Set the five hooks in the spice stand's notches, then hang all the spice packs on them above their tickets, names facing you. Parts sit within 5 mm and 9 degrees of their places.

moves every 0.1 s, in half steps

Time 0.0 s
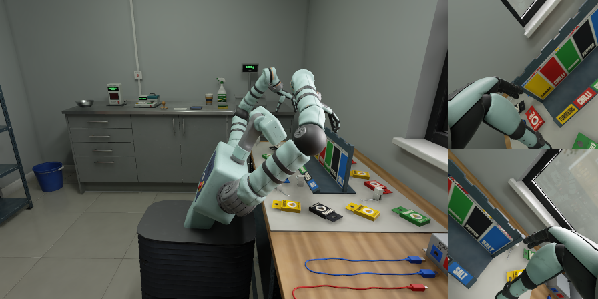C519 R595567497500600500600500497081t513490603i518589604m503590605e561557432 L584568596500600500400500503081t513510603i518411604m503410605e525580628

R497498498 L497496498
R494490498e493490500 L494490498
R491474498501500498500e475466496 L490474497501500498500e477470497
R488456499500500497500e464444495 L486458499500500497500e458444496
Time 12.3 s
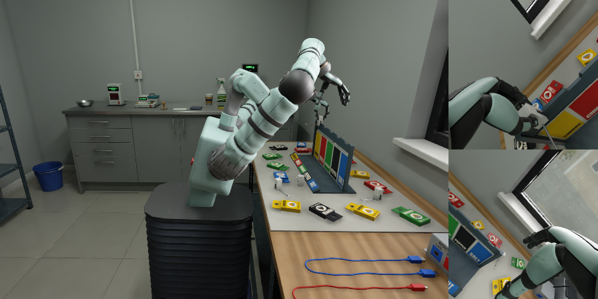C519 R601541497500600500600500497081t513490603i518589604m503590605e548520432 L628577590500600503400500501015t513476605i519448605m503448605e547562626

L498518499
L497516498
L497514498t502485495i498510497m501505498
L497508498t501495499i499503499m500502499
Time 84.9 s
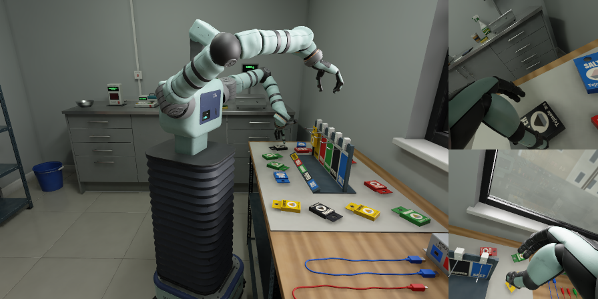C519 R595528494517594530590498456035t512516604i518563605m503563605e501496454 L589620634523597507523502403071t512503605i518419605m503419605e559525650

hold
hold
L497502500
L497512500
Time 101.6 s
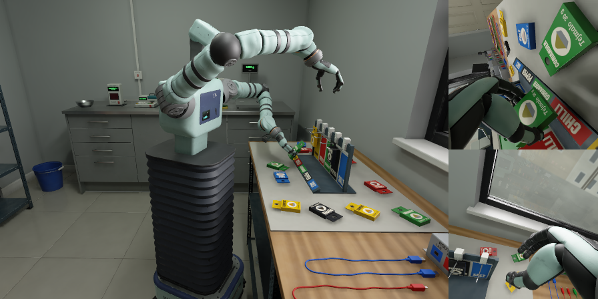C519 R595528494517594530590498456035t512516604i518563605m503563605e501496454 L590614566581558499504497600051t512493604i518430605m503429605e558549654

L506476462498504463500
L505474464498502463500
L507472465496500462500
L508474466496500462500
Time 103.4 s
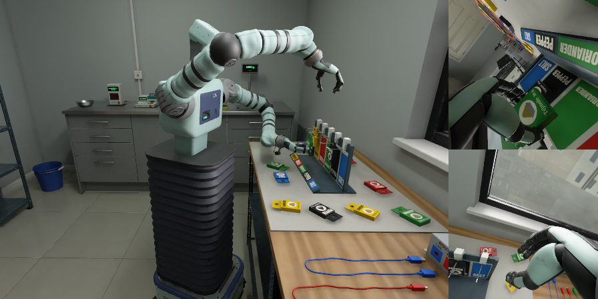C519 R595528493517594530590498456035t512516604i518563605m503563605e501496454 L602603549600500497503500600051t512493604i518430605m503429605e562570639

L517496498
L521498499
L526500499
L530502500
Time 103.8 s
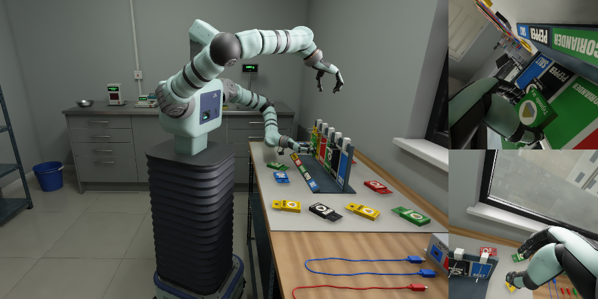C519 R595528493517594530590498456035t512516604i518563605m503563605e501496454 L606604549600500497503500600051t512493604i518430605m503429605e563569639

L531502499
L534500498
L534496498
L532496497
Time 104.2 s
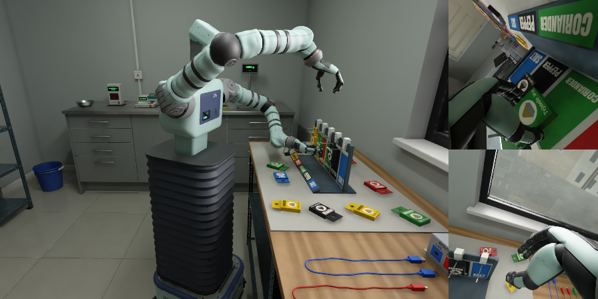C519 R595528494517594530590498456035t512516604i518563605m503563605e501496454 L615605549600500497503500600051t512493604i518430605m503429605e565568637

L527498498t502487499i499508500m500503500e511490489
L518498499
L510498500t501490500i499506500
L503502500t500497500i500503500m500501500
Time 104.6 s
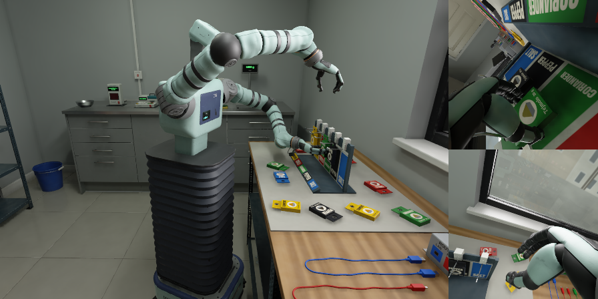C519 R595528493517594530590498456035t512516604i518563605m503563605e501496454 L620605549600500497503500600051t513493604i518429605m503429605e566566636

L498504499t499501500i501500500m500500499
Lt499501500i501499500m500499500
Lt499502500i500498500m500498500
Lt500502500i500498500m500497500
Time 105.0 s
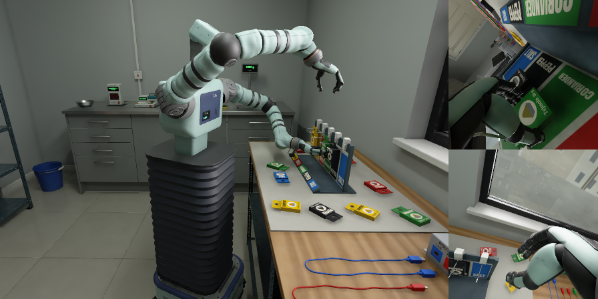C519 R595528494517594530590498456035t512516604i518563605m503563605e501496454 L620606548600500497503500600056t512496604i518428605m503427605e566567636

Lt500505500i500494500m500494500
Li500494500
hold
hold
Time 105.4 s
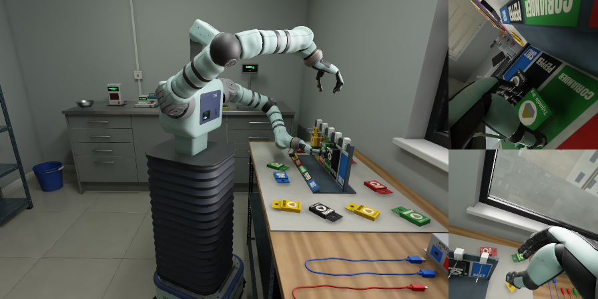C519 R595528493517594530590498456035t512516604i518563605m503563605e501496454 L620606548600500497503500600065t512500605i518422605m503422605e566567636

L487498500
L474498501
L456496502
L440496502
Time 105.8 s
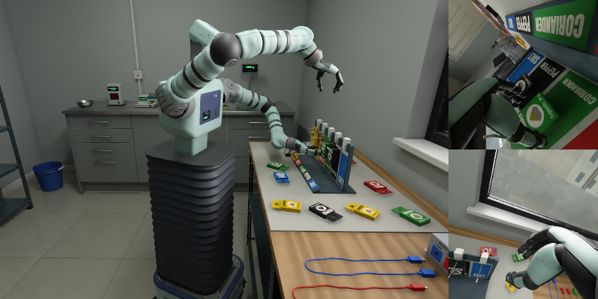C519 R595528493517594530590498456035t512516604i518563605m503563605e501496454 L614606549600501497503500600066t512500604i518422605m503422605e565568637

L431496508499500504500
L431494518500500510500t500502500i500497500m500497500e486498522
L446492534499498517500e487476533
L461492551501498526500
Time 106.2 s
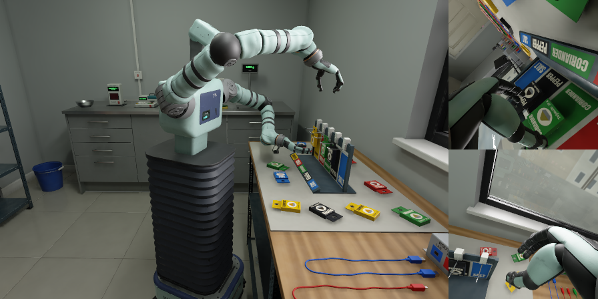C519 R595528493517594530590498456035t512516604i518563605m503563605e501496454 L601606555599511498502501600070t512502604i518419605m503419605e561567643

L475490562500498533500
L486488567498498536500
L494488571499498537500
L495488572499498537500
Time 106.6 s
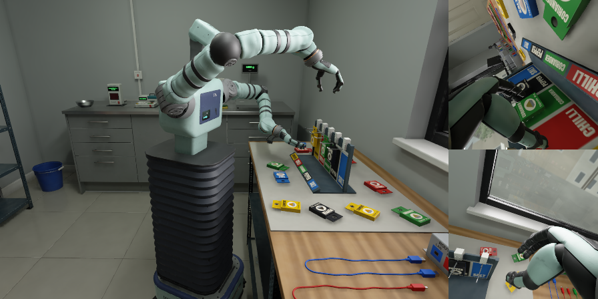C519 R595528494517594530590498456035t512516604i518563605m503563605e501496454 L598605570593538499500501600071t512502604i518419605m503419605e556551655

L498488572499498537500
L501490571499498537500
L501488571499498537500
L500490573499498537500
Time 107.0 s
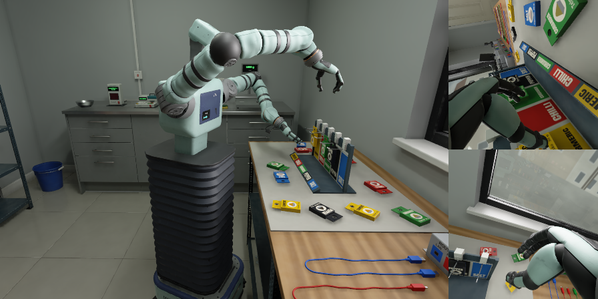C519 R595528494517594530590498456035t512516604i518563605m503563605e501496454 L598604586578562500498502600071t512502604i518419605m503419605e546532663

L501492571499498537500
L504494571499498537500
L505502569501498538500
L505512569501498538500
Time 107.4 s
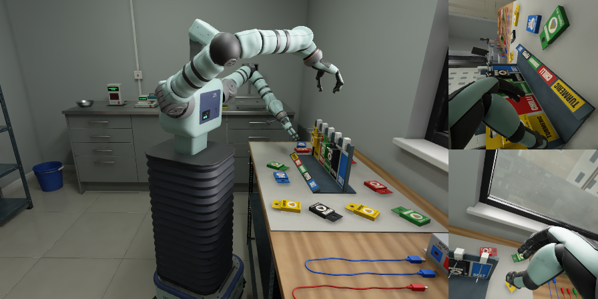C519 R595528494517594530590498456035t512516604i518563605m503563605e501496454 L598605601558582501496502600071t512502604i518419605m503419605e538520665

L509520564499498537500
L517526561498498539500
L530528553498498539500
L541526549501498538500
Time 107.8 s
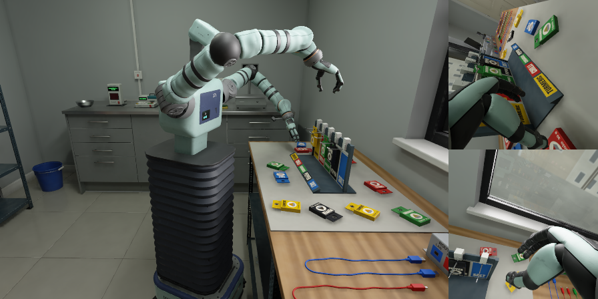C519 R595528494517594530590498456035t512516604i518563605m503563605e501496454 L602611612535594500495502600071t512502604i518419605m503419605e540523665

L552522540501498538500e546550482
L557520534500498536500e557554471
L553522526500498533500
L543524520501498526500
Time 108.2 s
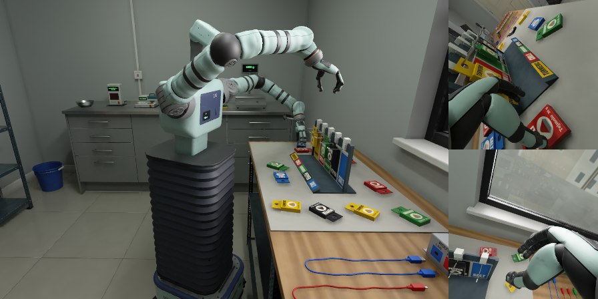C519 R595528494517594530590498456035t512516604i518563605m503563605e501496454 L615618621505600500493501600071t512502604i518419605m503419605e551535659

L527522513501498516500
L512516507501498508500
hold
L497500500
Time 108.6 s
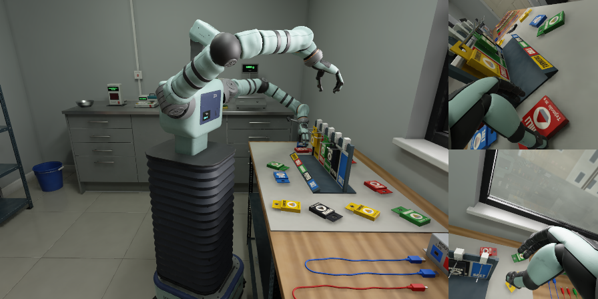C519 R595528494517594530590498456035t512516604i518563605m503563605e500496454 L618621623499600500492500600071t512502604i518419605m503419605e556541655

hold
hold
hold
hold
L498496499
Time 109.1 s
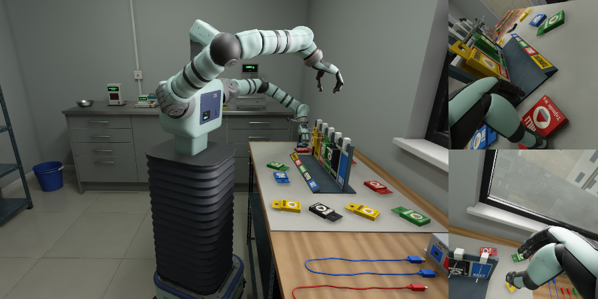C519 R595528494517594530590498456035t512516604i518563605m503563605e501496454 L618621623500600500492500600071t512502604i518419605m503419605e556541655

hold
hold
L497504500
L496512499
L497520498
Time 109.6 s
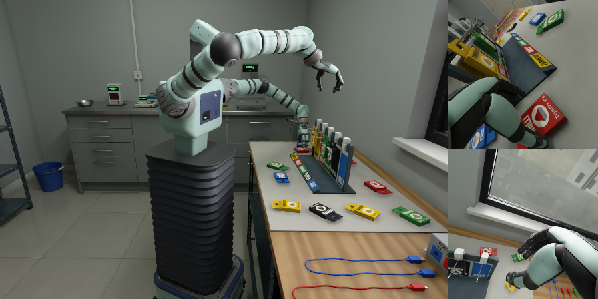C519 R595528494517594530590498456035t512516604i518563605m503563605e501496454 L618623623500600500492500600071t512502604i518419605m503419605e557542655

L497528498t500497500i499502500m500503500
L494528498t500495500i499505500m500505500
L494524498m500505500
L497514498t500495500i500504500m500505500
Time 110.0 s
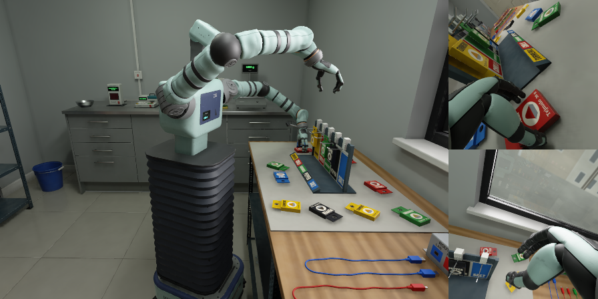C519 R595528494517594530590498456035t512516604i518563605m503563605e501496454 L617630623500600500492500600063t512498605i517423605m503423605e558546654

L498506499t500495500i500504500m500505500
Lt500495500i500504500m500505500
Lt500496500i500504500m500505500
Lt500501500i500504500m501500500
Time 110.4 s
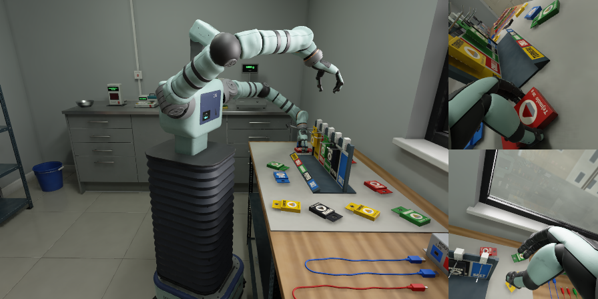C519 R595528494517594530590498456035t512516604i518563605m503563605e501496454 L617631622500600500492500600054t513494604i517427605m503428605e558547653

Lt500501500i500505500
Lt500499500i501500500m500501500
Lt501493500i500501500m500502500
Lt501487500i500504500m500504500
Lt501486499i500507499m500505499
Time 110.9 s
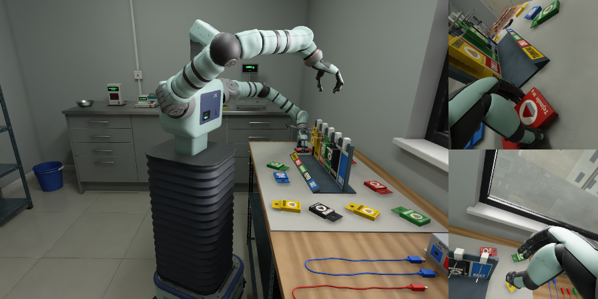C519 R595528494517594530590498456035t512516604i518563605m503563605e501496454 L617631623500600500492500600052t513493605i518428605m504428605e558547653

hold
L496488499t500488499i500509499m500506499
L496476499
L494462498501502496500
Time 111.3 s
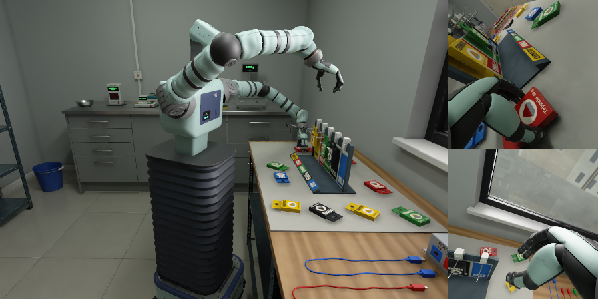C519 R595528494517594530590498456035t512516604i518563605m503563605e501496454 L617629623500600500492500600051t513492605i518429605m504429605e558545654

L490454497502506491500
L482452494504510485500
L475454493507514478500
L469456491508516473500
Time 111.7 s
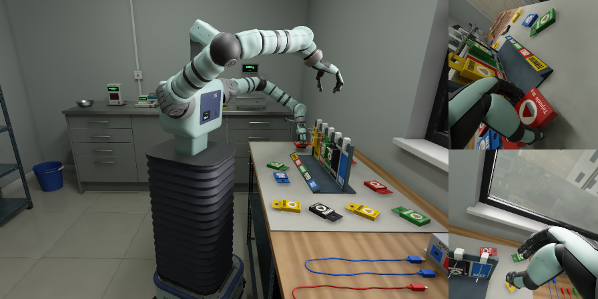C519 R595528494517594530590498456035t512516604i518563605m503563605e501496454 L615620622512599503499497600051t513492605i518429605m504429605e552536659

L467458490507516470500
L467460490509516469500
L464460490510516470500
L462462491510516470500
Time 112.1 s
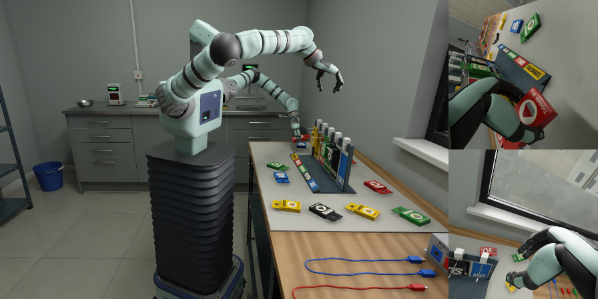C519 R595528494517594530590498456035t512516604i518563605m503563605e501496454 L609611620535593508510488599051t513492605i518429605m504429605e543525663

L459466491509514469500
L456470492509514469500
L453474489509514469500
L452480481507514468500
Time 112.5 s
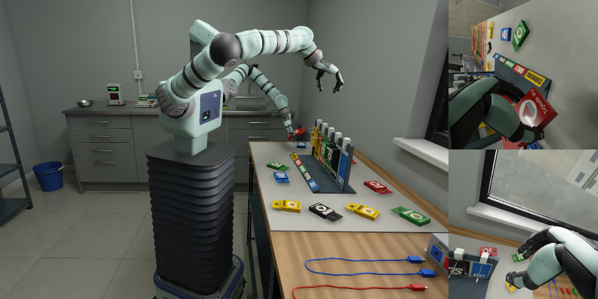C519 R595528494517594530590498456035t512516604i518563605m503563605e501496454 L600605618557582509516478596051t513492605i518429605m504429605e533516665

L452486474504514468500
L458490463500514467500
L466494452497514468500
L478498443496514466500
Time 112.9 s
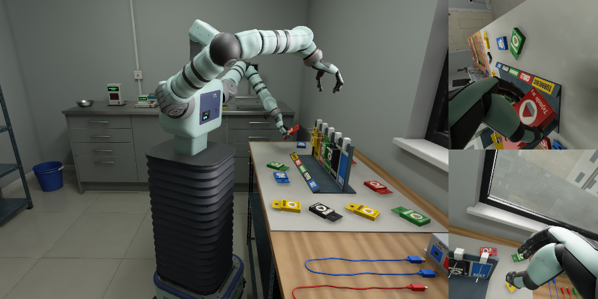C519 R595528494517594530590498456035t512516604i518563605m503563605e501496454 L592602610576565503520473594051t513492605i518429605m504429605e530512665

L488500440493512467500
L495500438488508466500
L497500435486506466500
L501500433486504466500
